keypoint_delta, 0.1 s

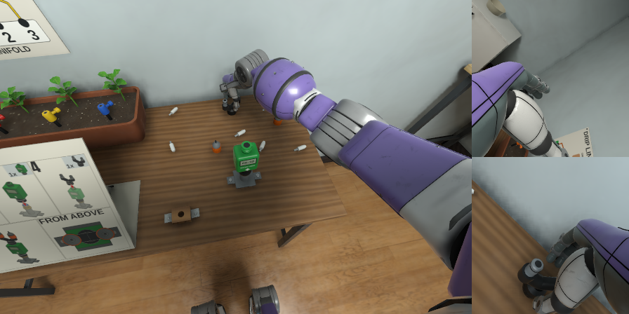R -15 510 552, 0 100 0, -41 0 91, 52, tips 15 13 124, 21 80 125, 4 81 125, -13 81 122. L -447 -106 102, -51 11 86, 83 -20 52, 96, tips 15 12 123, 21 -106 124, 4 -106 125, -13 -107 122. Base. Head -13 58. Camera 562, 0 85 53, 100 0 0

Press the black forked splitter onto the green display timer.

R500518500497500507503500493t500504500i500495500m500495500r500495500 L500500500
